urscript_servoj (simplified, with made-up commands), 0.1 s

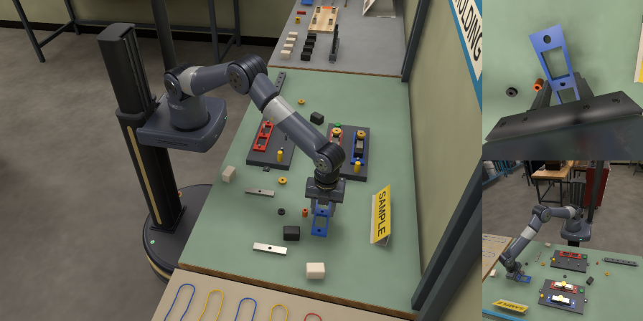R joints 29 70 41 0 68 61, 617 -310 875, 0 -1 -100, 100 0 0, 46. Torso joints 546. Base. Camera 631 -1111 1816, -23 70 -67, 96 26 -6
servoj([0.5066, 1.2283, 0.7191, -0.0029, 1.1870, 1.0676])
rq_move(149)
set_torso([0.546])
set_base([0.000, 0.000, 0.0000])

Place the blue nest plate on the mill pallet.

servoj([0.4744, 1.0919, 0.8896, -0.0031, 1.1552, 1.0990])
rq_move(172)
set_base([0.000, 0.000, 0.0001])
